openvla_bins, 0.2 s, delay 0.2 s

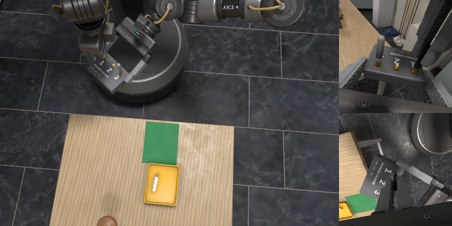R -171 -160 811, 0 29 96, 9 -95 29, 8. L -147 -129 851, -65 74 17, -71 -67 21, 100. Camera 910, 0 -30 -95

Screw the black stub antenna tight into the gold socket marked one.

128 128 128 128 151 207 0 128 128 128 128 128 128 208
